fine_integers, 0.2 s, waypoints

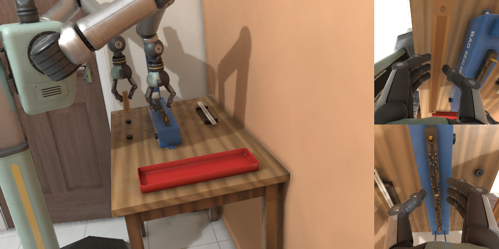R 456 -54 126, 1 1 -100, -95 32 0, 41, tips 0 -30 145, 23 29 146, 0 29 146, -23 28 146. L 380 152 136, -1 -1 -100, 95 -33 -1, 21, tips 0 20 144, 23 -19 146, 0 -19 146, -23 -19 146. Base. Camera -81 -1224 554, 45 81 -38, 85 -52 -9
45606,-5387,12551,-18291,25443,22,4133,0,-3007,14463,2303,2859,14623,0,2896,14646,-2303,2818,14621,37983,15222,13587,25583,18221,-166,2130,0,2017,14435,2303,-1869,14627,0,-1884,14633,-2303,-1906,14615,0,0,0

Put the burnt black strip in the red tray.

45795,-5435,11275,-18306,25493,-134,2819,0,-2199,14463,2303,2048,14623,0,2036,14646,-2303,2057,14621,37989,15250,13588,25586,18224,-163,707,0,901,14013,2303,-1205,14435,0,-1214,14441,-2303,-1379,14447,25,-86,3
